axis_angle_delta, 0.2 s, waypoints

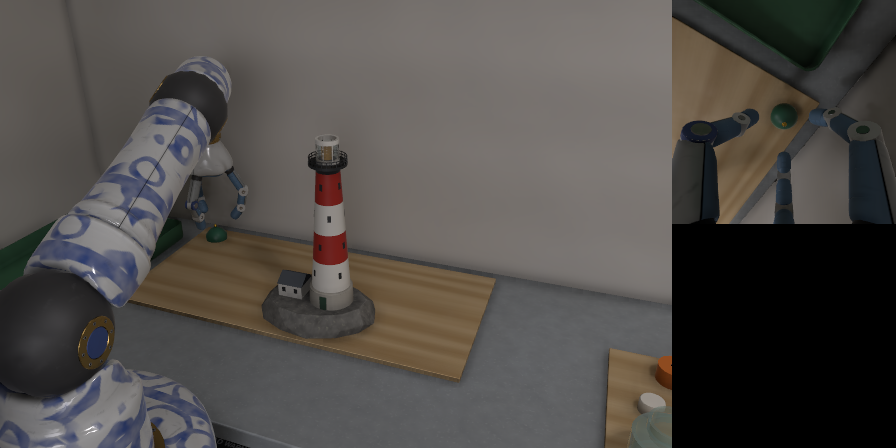R 649 221 61, 1 1 -100, 100 0 1, 65, tips 0 -40 146, 35 20 147, -35 20 146. Base. Camera -274 -427 571, 83 35 -44, 38 -92 -2

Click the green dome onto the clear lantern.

position: 0.0 0.0 -0.2; rotation: 0.26 -0.96 -0.11 0.1; gripper: 6.3; thumb: 0.0 0.1 0.0; index: -0.1 0.0 0.0; middle: 0.1 -0.1 0.0
base: 0.0 0.0 0.0
